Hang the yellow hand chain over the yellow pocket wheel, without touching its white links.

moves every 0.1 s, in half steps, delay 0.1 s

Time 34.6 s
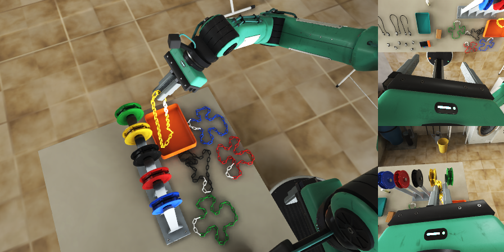C562 R479658357430564468452491587010e569674433 L548625267500600500477500597110e594590188

hold
hold
R494496494
R481496489
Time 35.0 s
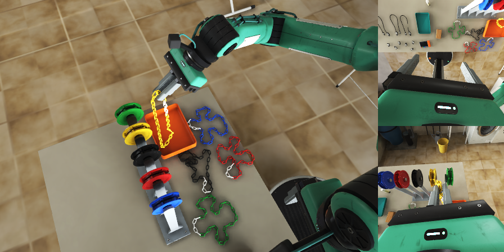C562 R479658357430564468452491587010e569674433 L548625267500600500477500597110e594590188

R463496480
R448496471
R437496465
R431496463
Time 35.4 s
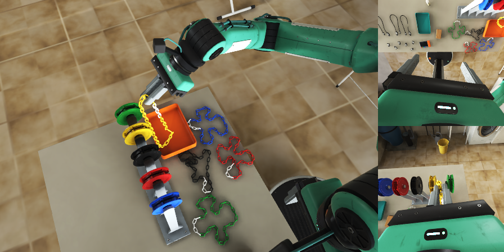C562 R470658353430564468452491587010e563674427 L548625267500600500477500597110e594590188

R433496464
R440496464
R456496464e468478464
R476496467e476480474
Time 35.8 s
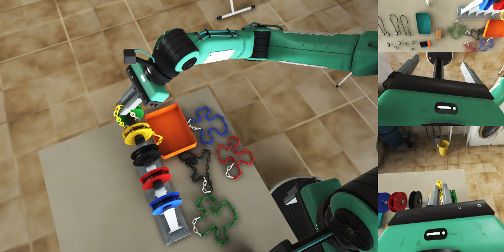C562 R455658345431565468452491587010e554673415 L548625267500600500477500597110e594590188

R495494469e485492479
R512496472
R525496482
R534498495
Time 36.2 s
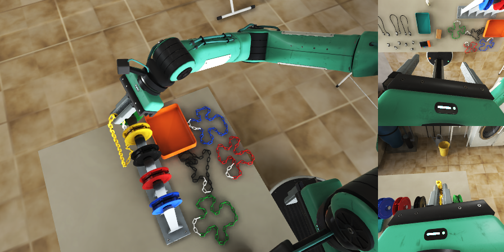C562 R454657339430564468452491587010e551670412 L548625267500600500477500597110e594590188

R544502508
R551510519
R555520526
R555532526
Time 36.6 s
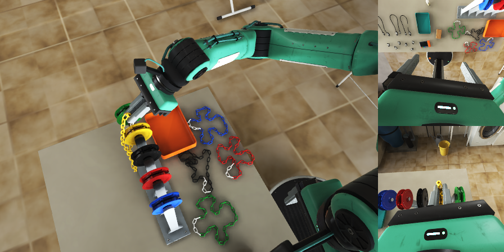C562 R463659342430564468452491587010e554672417 L548625267500600500477500597110e594590188

R549544523
R544556517
R534564509
R524566503e532532512
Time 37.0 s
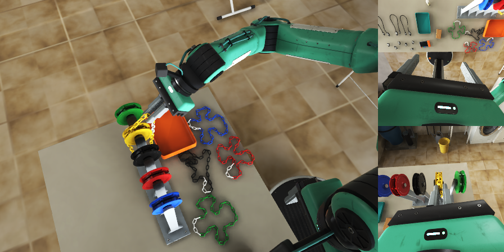C562 R473670346430564469452491587010e563676426 L548625267500600500477500597110e594590188

R513564498
R508562495
R505544496
R505528496
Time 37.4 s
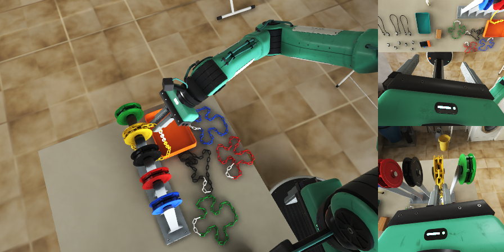C562 R475683346430564468452490587010e570681429 L548625267500600500477500597110e594590188

hold
R501502498
hold
hold
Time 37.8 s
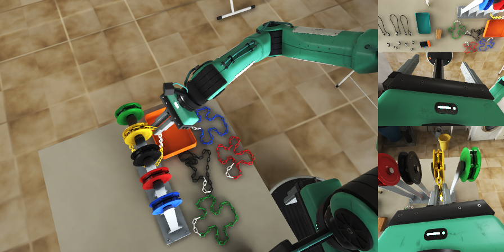C562 R474686346430564469452491587010e571683429 L548625267500600500477500597110e594590188

hold
hold
hold
hold
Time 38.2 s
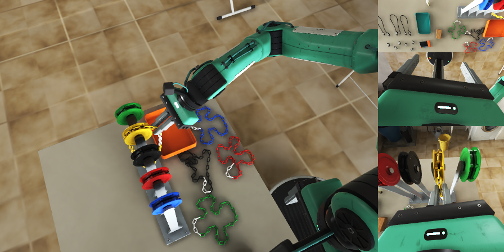C562 R475686346430564469452491587010e571682429 L548625267500600500477500597110e594590188

hold
hold
hold
hold
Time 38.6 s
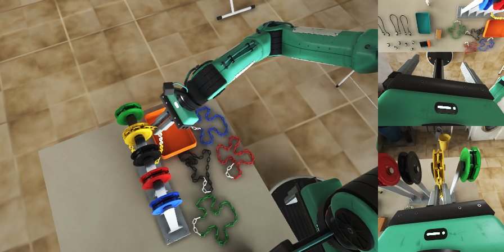C562 R474686346430564469452491587010e571682429 L548625267500600500477500597110e594590188

hold
hold
hold
hold
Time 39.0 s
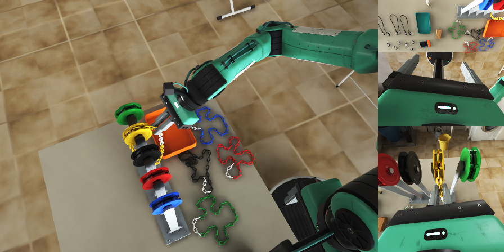C562 R474686346430564469452491587010e571682429 L548625267500600500477500597110e594590188

hold
hold
hold
hold
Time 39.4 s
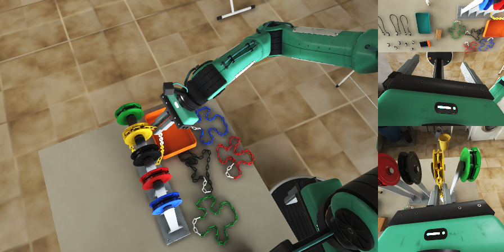C562 R474686346430564469452491587010e571682429 L548625267500600500477500597110e594590188

hold
hold
R503496499500500500522
hold
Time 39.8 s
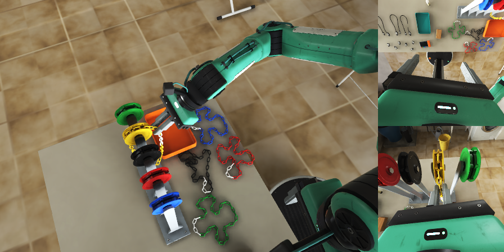C562 R474686346430564468452491587010e571682429 L548625267500600500477500597110e594590188

hold
hold
R504496500
R512490503
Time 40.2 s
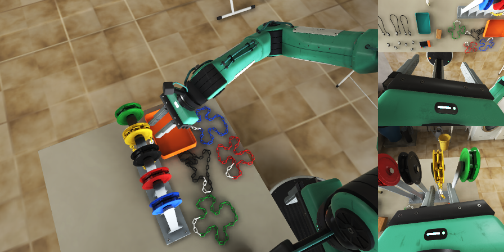C562 R474686346430564468452491587032e571682429 L548625267500600500477500597110e594590188

R524480507500500500509
R538466514
R550454521500500500526
R558446523
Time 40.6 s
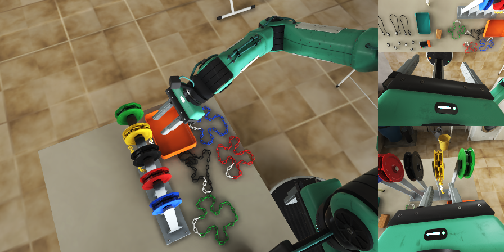C562 R480681348430564468452491587051e572680432 L548625267500600500477500597110e594590188

R556448524500500500509e517476529
R542462516
R525478508
R511488502
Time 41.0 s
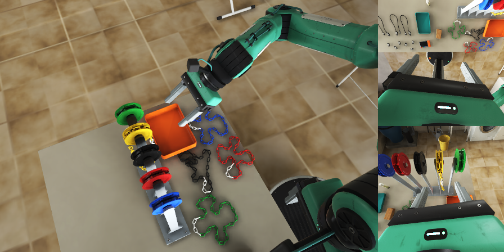C562 R490672353430564468452491587070e577675439 L548624267500600500477500597110e594590188

hold
hold
hold
hold
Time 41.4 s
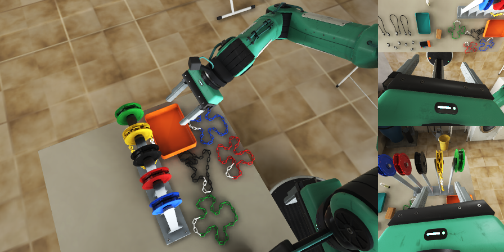C562 R490671353430564468452491587070e577674440 L548625267501600500477500597110e594590188

hold
hold
hold
hold
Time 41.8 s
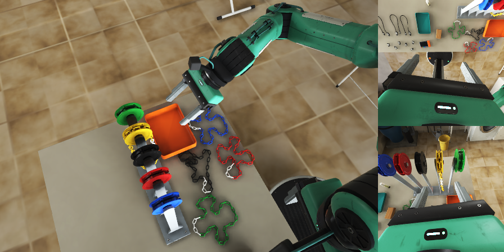C562 R490671353430564468452491587070e577674440 L548625267500600500477500597110e594590188

hold
hold
hold
hold
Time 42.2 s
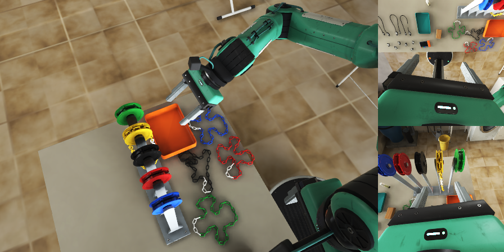C562 R490671353430564468452491587070e577674440 L548625267500600500477500597110e594590188

done
